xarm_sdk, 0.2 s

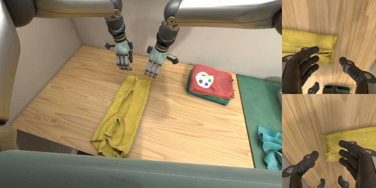R 605 -23 118, 6 20 -98, -96 26 -1, 45, tips 0 -32 145, 23 30 147, 0 30 147, -23 30 147. L 642 110 118, -5 -19 -98, 97 -26 0, 45, tips 0 32 145, 23 -30 147, 0 -30 147, -23 -30 147. Base. Head 4 56. Camera 127 5 595, 55 4 -83, 7 -100 0
right.set_servo_cartesian([604.8, -23.3, 118.3, -179.7, 11.9, -105.2])
right.set_gripper_position(302)
right.move_thumb(0.0, -32.1, 145.1)
right.move_index(23.0, 30.4, 146.9)
right.move_middle(0.0, 30.4, 146.8)
right.move_ring(-23.0, 30.2, 147.2)
left.set_servo_cartesian([641.7, 110.0, 118.0, -179.9, 11.2, 75.2])
left.set_gripper_position(302)
left.move_thumb(0.0, 32.1, 145.2)
left.move_index(23.0, -30.5, 146.8)
left.move_middle(0.0, -30.3, 147.2)
left.move_ring(-23.0, -30.4, 146.9)
base.move(0.0, 0.0, 0.0)
head.move(3.9, 56.0)

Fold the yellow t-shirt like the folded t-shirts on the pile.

right.set_servo_cartesian([610.4, -19.7, 106.5, -180.2, 11.7, -105.3])
right.set_gripper_position(306)
right.move_thumb(0.0, -33.1, 145.1)
right.move_index(23.0, 30.2, 146.9)
right.move_middle(0.0, 30.2, 146.8)
right.move_ring(-23.0, 29.7, 147.1)
left.set_servo_cartesian([645.8, 109.4, 106.3, -179.2, 10.9, 75.4])
left.set_gripper_position(305)
left.move_thumb(0.0, 33.1, 145.2)
left.move_index(23.0, -30.7, 146.8)
left.move_middle(0.0, -30.5, 147.2)
left.move_ring(-23.0, -30.3, 146.9)
base.move(0.0, 0.2, 0.0)
